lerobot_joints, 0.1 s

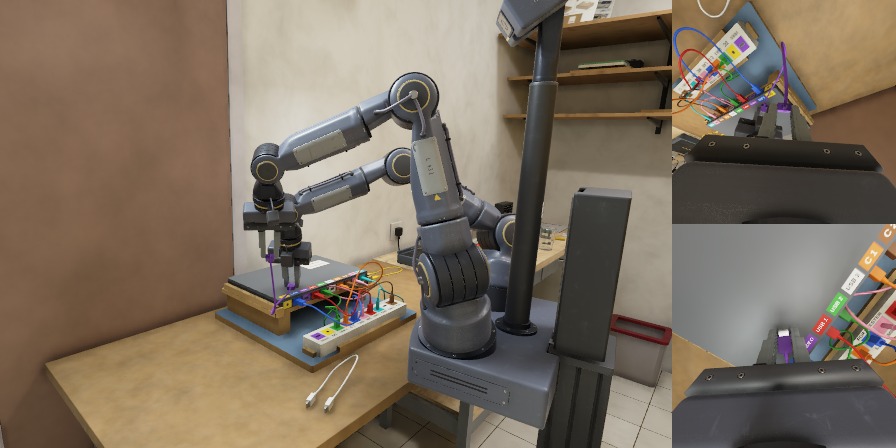R joints -41 71 -5 53 -26 74 111, 540 111 134, 12 -23 -97, -89 -46 0, 19. L joints -48 28 -77 98 -147 -63 -86, 474 272 270, 23 -26 -94, 74 68 0, 19. Torso joints 584. Base. Camera -185 984 543, 54 -81 -21, -83 -56 2
{"right_j1.pos": -41.1, "right_j2.pos": 71.1, "right_j3.pos": -5.4, "right_j4.pos": 52.5, "right_j5.pos": -26.1, "right_j6.pos": 74.4, "right_j7.pos": 110.9, "right_grip.pos": 17, "left_j1.pos": -48.0, "left_j2.pos": 28.4, "left_j3.pos": -77.0, "left_j4.pos": 97.8, "left_j5.pos": -147.4, "left_j6.pos": -63.0, "left_j7.pos": -85.6, "left_grip.pos": 17, "t1.pos": 584.2, "forward.pos": 0.0, "left.pos": 0.0, "turn_left.pos": 0.0}

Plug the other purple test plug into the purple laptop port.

{"right_j1.pos": -41.1, "right_j2.pos": 71.1, "right_j3.pos": -5.4, "right_j4.pos": 52.5, "right_j5.pos": -26.1, "right_j6.pos": 74.4, "right_j7.pos": 110.9, "right_grip.pos": 23, "left_j1.pos": -48.0, "left_j2.pos": 28.4, "left_j3.pos": -77.0, "left_j4.pos": 97.8, "left_j5.pos": -147.4, "left_j6.pos": -63.0, "left_j7.pos": -85.6, "left_grip.pos": 0, "t1.pos": 584.2, "forward.pos": 0.0, "left.pos": 0.0, "turn_left.pos": 0.0}
